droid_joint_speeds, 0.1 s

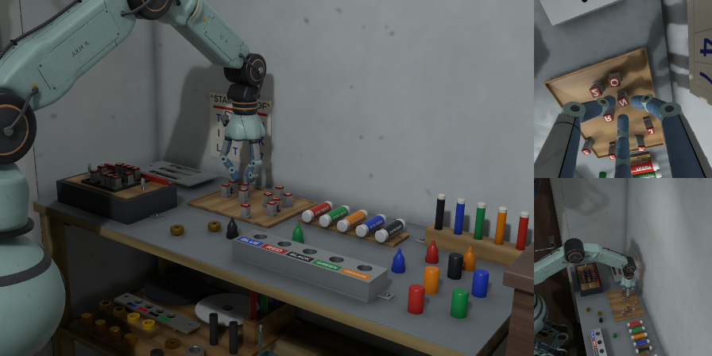R joints -7 43 74 -1 54 46, 581 79 57, 0 0 -100, 79 -61 0, 25, tips 0 -21 147, 18 11 147, -18 10 147. Torso joints 239. Base. Camera -409 -1071 517, 65 70 -29, 74 -68 1

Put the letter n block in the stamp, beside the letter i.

[0.00, 0.04, 0.00, 0.00, -0.04, 0.00, 0.82, 0.000, 0.000, 0.000, 0.000, 0.000, 0.000, 0.000, 0.000, 0.000, 0.000, 0.000, 0.000, 0.00]
